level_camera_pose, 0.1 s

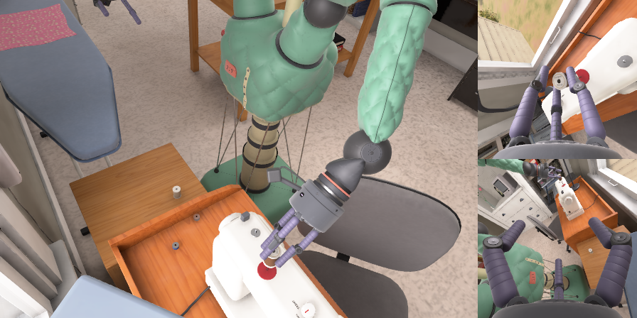R -262 424 868, 56 27 -79, -82 0 -58, 102. L 101 558 262, -60 66 -46, -26 38 89, 33. Camera 1629, 6 76 65, 100 -7 0
R434606467556527421418500442102 L525639315440566454474538589033

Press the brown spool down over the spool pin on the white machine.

R435606467556527421418500442102 L525640316440566454474538589021
